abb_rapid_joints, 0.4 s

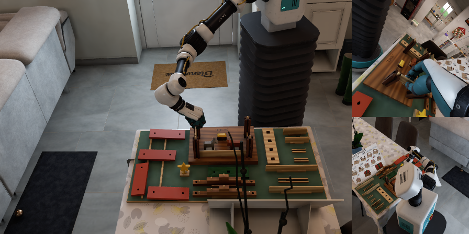R joints 17 56 63 92 -94 -95, 363 -531 153, 2 3 -100, 26 96 4, 2, tips 15 39 124, 24 55 125, 6 55 125, -10 43 56, -22 42 51. Torso joints 440. Base. Camera 1526 -755 1254, -75 9 -66, 20 98 -9
MoveAbsJ [16.5,56.5,63.5,92.0,-94.3,-94.9], vmax, fine, tool0;
g_MoveTo 1.6;
Set_thumb [14.6,38.5,123.8];
Set_index [23.7,55.1,124.8];
Set_middle [6.5,55.2,125.0];
Set_ring [-9.9,43.2,56.1];
Set_little [-22.0,42.2,50.8];
Set_torso [439.9];
Set_base [0.0,0.0,0.0];

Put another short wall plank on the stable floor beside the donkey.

MoveAbsJ [23.6,48.7,48.8,81.6,-94.2,-105.2], vmax, fine, tool0;
g_MoveTo 0.0;
Set_thumb [15.4,47.8,120.8];
Set_index [22.6,49.9,122.9];
Set_middle [6.0,49.5,122.3];
Set_ring [-10.1,43.0,56.0];
Set_little [-21.7,42.2,50.8];
Set_base [-0.1,-0.2,0.0];
